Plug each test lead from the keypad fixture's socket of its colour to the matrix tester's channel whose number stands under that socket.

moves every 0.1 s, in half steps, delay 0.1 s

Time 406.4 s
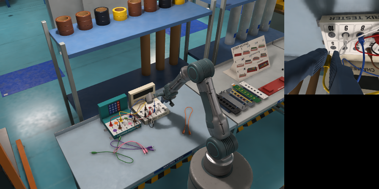C539 R525808611484582555403496477010e566682523

R503544497
R503548497
R501540498
R501524498
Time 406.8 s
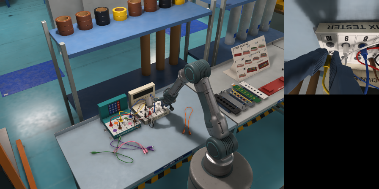C539 R525817611484582555403496477010e563687528

R501510496
hold
hold
hold
R502500506499500498500
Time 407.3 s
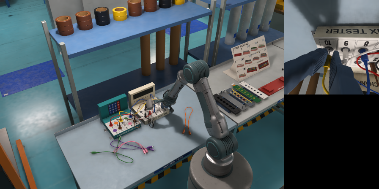C539 R525819611484582555403496477010e563688529

R501502510
R500504508501500498500
R501504502
R501504498
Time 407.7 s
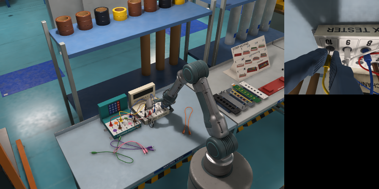C539 R525820613485582555403498477010e562689530

R501504498
R501506498
R501506498
R501506498
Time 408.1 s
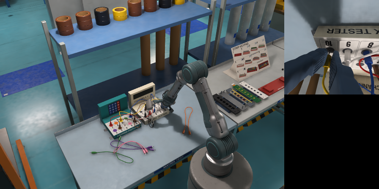C539 R525821613485582555403498477010e561690531

R501504498
hold
hold
hold
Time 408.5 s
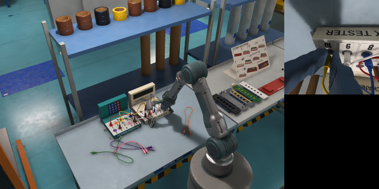C539 R524822613485582555403498477010e561690532

R502504499
R502508499
R502508499
R502506499500500500510
R502500499500500500506
